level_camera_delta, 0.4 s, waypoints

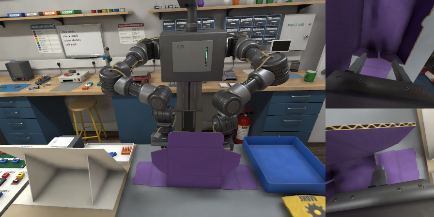R -18 574 595, -3 94 -35, -100 0 8, 0. L 216 591 597, 0 100 2, 9 -2 100, 73. Base. Camera 673, -2 47 88, 100 5 0

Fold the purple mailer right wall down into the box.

R409509519524503507500 L501511500500500499501 B500500499
